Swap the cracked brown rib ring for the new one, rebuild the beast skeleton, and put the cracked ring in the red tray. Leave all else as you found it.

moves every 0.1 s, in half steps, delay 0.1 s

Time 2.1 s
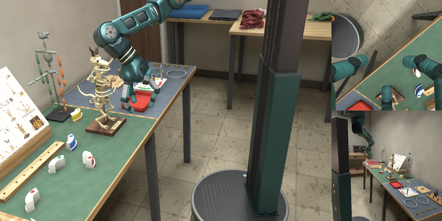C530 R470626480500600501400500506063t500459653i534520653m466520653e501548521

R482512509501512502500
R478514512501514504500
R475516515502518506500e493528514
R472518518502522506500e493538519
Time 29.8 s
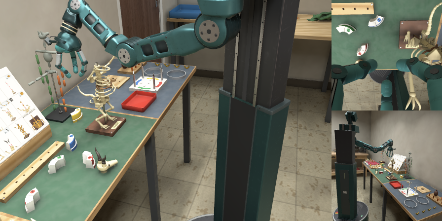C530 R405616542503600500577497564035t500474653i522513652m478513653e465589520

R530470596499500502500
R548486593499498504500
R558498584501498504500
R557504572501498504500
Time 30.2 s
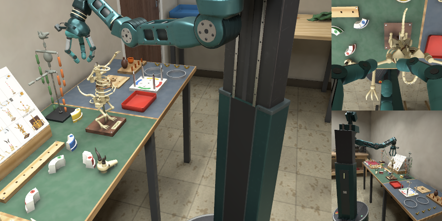C530 R415612563501600500577500564035t500474653i522513652m478513653e471580531

R545506550
R529504530
R512502513
hold
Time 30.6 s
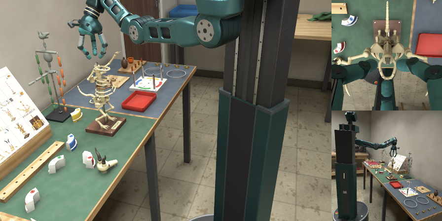C530 R420613569500600500576500564035t500474653i522513652m478513653e475580536

hold
hold
hold
R499510498
R499524498
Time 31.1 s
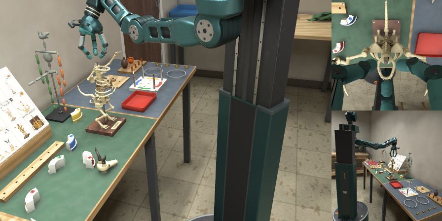C530 R420614569500600500576500564035t500474653i522513652m478513653e475581536

R499542498
R499550498
R500546500
R500532500
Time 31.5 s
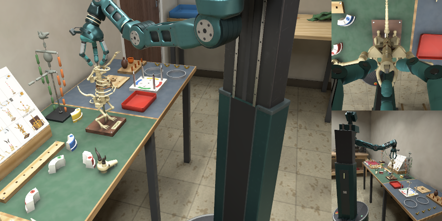C530 R420623569500600500576500565035t500474653i522513652m478513653e476586535

R500516500
hold
hold
Rt500503500i498499500m503498500
Rt500505500i496497500m505497500
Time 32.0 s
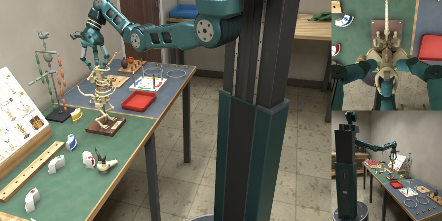C530 R419625569500600500576500564034t500475653i522513652m478512653e476587534

Rt500505500
Rt500505500i496497500m505497500
Rt500505500i496497500m505497500
Rt500505500i496497500m505497500
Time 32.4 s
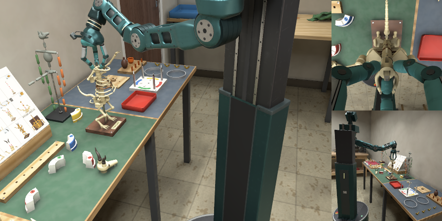C530 R419625569500600500576500564021t500482653i517510653m484509653e476587534

Rt500500499i498499500m501499500
Rt500505497i493496496m507496496
Rt500510495i487493493m513492492
Rt500514494i483490490m518490489
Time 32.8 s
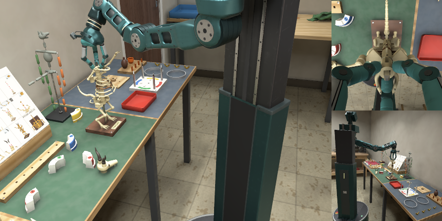C530 R420625569500600500576500564018t500483652i516509652m485508653e476587534

Ri484491491
hold
Rt500511495i487492493m514492492
Rt500509496i489494494m512493494
hold
R500498500
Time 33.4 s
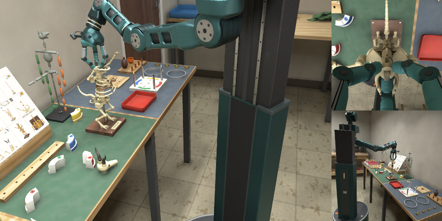C530 R419625569500600500576500564018t500483652i516509652m485508653e476587534

R500488500
R500474500
R500458500
R497446497
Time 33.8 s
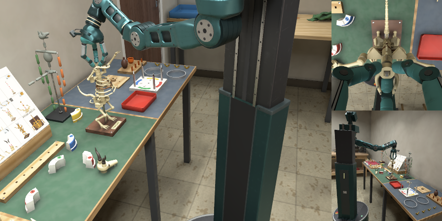C530 R420620569500600500576500564018t500483652i516509652m485508653e476584535

R484438479500498500500
R468440457499498498500
R451452432499498496500
R445468418499498496500
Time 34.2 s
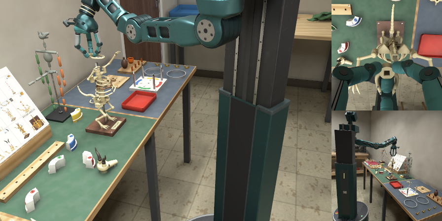C530 R414608561501600500576499565018t500483652i516509652m485508653e470577532

R446490407499498496500
R454508405499498496500
R469532407499496498500
R484550409500496500500
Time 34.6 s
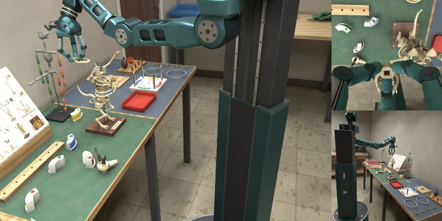C530 R404609541504600499574498567018t500483652i516509652m485508653e463582521

R498566414498496501500
R505572418498494501500
R508576423500494500500
R511578425500494500500
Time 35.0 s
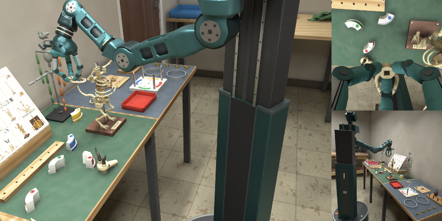C530 R404626522503600500571498570018t500483652i516509652m485508653e465601510

R513580426
R513580426498496499500
R514580428499494498500
R514580430500494500500
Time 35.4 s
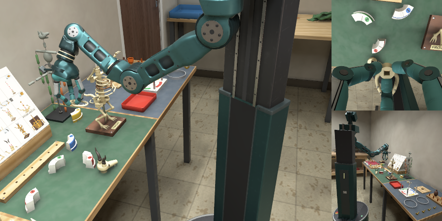C530 R407643507504600500569498573018t500483652i516509652m485508653e470616500

R516582429500494500500
R516582429
R517582431499494498500
R515582432
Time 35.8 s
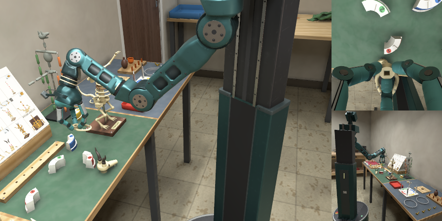C530 R410658494505600500566497575018t500483652i516509652m485508653e477627491

R515584432498494501500
R515586434498494501500
R516586438500496500500
R515588440499496498500
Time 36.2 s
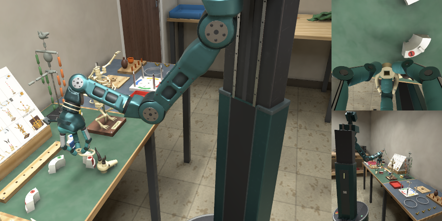C530 R413676480505600499564497577018t500483652i516509652m485508653e485634483

R513584449500496500500i489493494m513492493
R509578458500496500500t500511495i487492493m514491492
R507560473t500512495i485491492m516490491
R503538487t500511495i487492493m514491492
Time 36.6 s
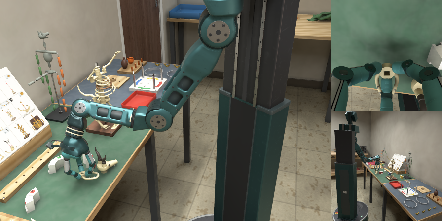C530 R415692471506600500562497579018t500483652i515509652m486508653e488636479

R501518496t500509496i489493494m513492493
Rm512492493
Ri489493494m512492493
Rm512492493
hold
R502506499501500502500
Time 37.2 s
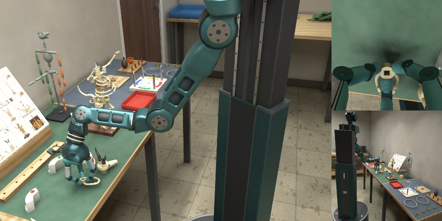C530 R415695470506600499562497579018t500483652i516509652m485508652e489637479

R502514499501500504500
R502520499
R502518499t500507497i492495496m509494495
R500512500t500502499i497498499m503498499
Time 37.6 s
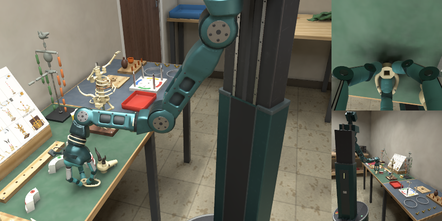C530 R416698470504600500562498579018t500483652i516509652m485508653e490637478

R500504500t500499500i501500500m499500500
Rt500499500
Rt500498500i501501500m499501500
Rt500498500i502501500m498501500
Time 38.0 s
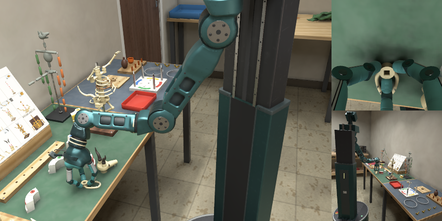C530 R416699470504600500562498579022t500481653i517510652m484509653e490637478

Rt500495500i505503500m494503500
Rt500495500
Rt500496500
hold
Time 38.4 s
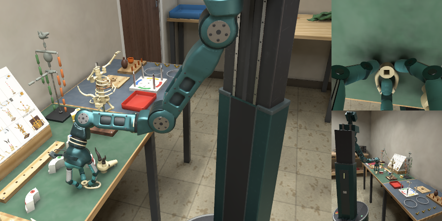C530 R416699470504600500562498579032t500476653i521512652m479512653e490637478

hold
hold
R500478500m500500499
R499456502t500501500i499499500m502499499
R496434516501500502500m501500500
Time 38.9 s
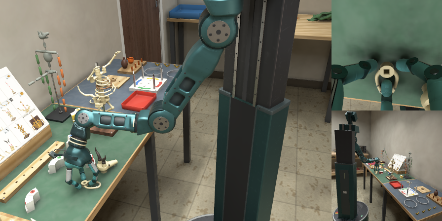C530 R416696470504600500562498579034t500475653i522513653m478513653e490637478

R494422531501502502500
R490414548
R487414561500504500500
R485418568500506500500
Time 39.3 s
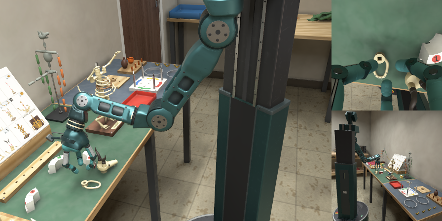C530 R414679478502600500562499578032t500476653i521512652m479512653e487635483

R484420571
R483422575500504500500
R483422577500506500500
R483424577500506500500
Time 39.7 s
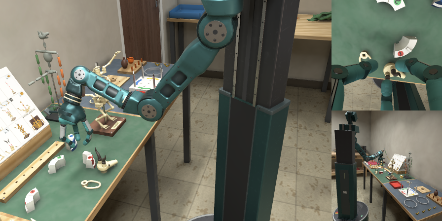C530 R410660495502600500566499575032t500476653i521512652m479512653e479628491

R485426576500506500500
R486426578
R484426579500504500500
R484424579502506499500
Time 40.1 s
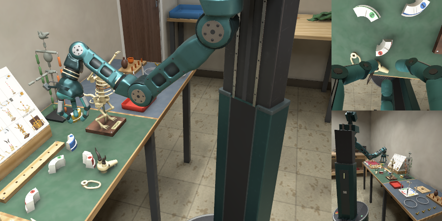C530 R408647510502600499568499573032t500476653i521512652m479512653e472617501

R486426578502506499500
R486428580500506500500
R489428582500506500500
R491428583500506500500
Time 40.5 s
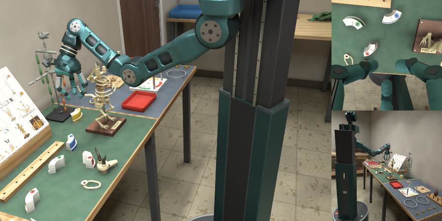C530 R404629529502600499572499570032t500476653i521512652m479512653e467602512

R496432584
R505438588500504500500
R516446591502506499500
R533462593502506501500
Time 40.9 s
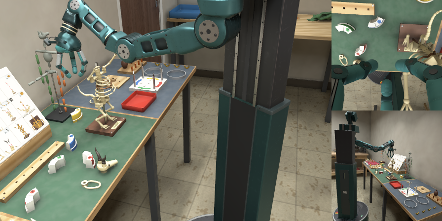C530 R405616547503600499574499567032t500476653i521512652m479512653e466585524

R549476590
R555488582501502504500
R555494572501502504500
R541500551501502502500
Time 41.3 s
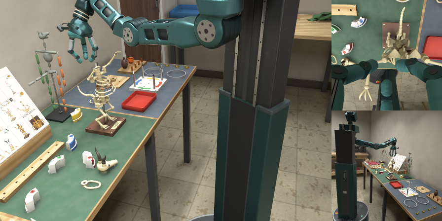C530 R416613565500600500576500565032t500476653i521512652m479512653e473580534

R525500531
R510500514
R503500503
hold
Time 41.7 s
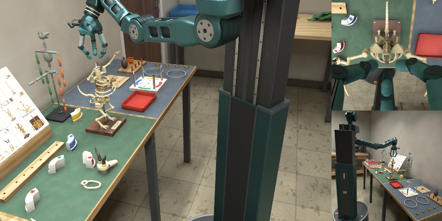C530 R419613569500600500576500565032t500476653i521512652m479512653e475579536

hold
hold
hold
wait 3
R500516500
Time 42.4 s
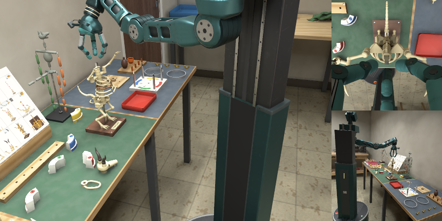C530 R419613569500600500576500565032t500476653i521512652m479512653e475580536

R500534500500502500500
R500552500
R500560500
R500556500
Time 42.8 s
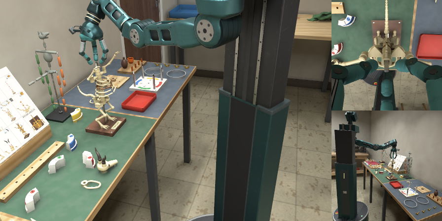C530 R419623569500600500576500565032t500476653i521512652m479512653e476585535

R500542500
R500522500
hold
R501500498
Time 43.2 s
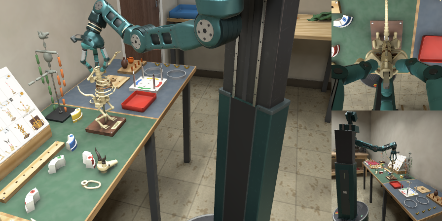C530 R419628569500600500576500564032t500476653i521512652m479512653e476588534

Rt500503500i498499500m503498500
Rt500505500i496497500m505497500
Rt500505500m505497500
Rt500505500i495497500m505497500
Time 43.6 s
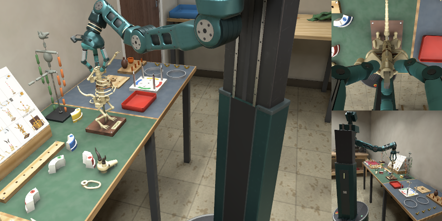C530 R419628569500600500576500565023t500481653i517510653m483510653e476589534

Rt500505500i495497500m505497500
Rt500505500i495497500m505497500
Rt500501500i499499500m502499499
Rt500505497i494496496m507496495
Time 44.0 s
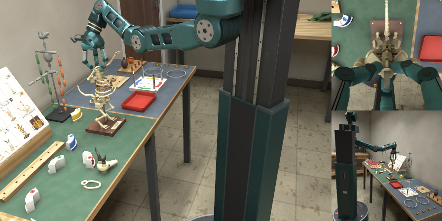C530 R419628569500600500576500565018t500483653i515509653m485508653e476589534

Rt500509495i488493493m512493492
Rt500511494i486492491m515491491
Ri487492492m514492492
hold
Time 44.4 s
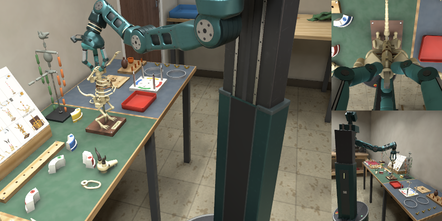C530 R419628569500600500576500565015t500484652i514508652m486508652e476589534

hold
R500482500
R500462500
R500440500
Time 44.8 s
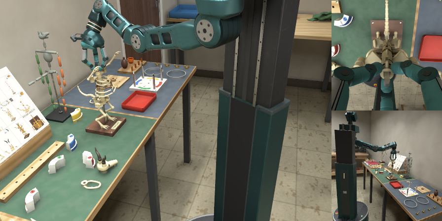C530 R419625569500600500576500565015t500484652i514508652m486508652e476587534

R502432499501502502500
R519444493498510507500
R539470483495520512500
R559506474494528516500
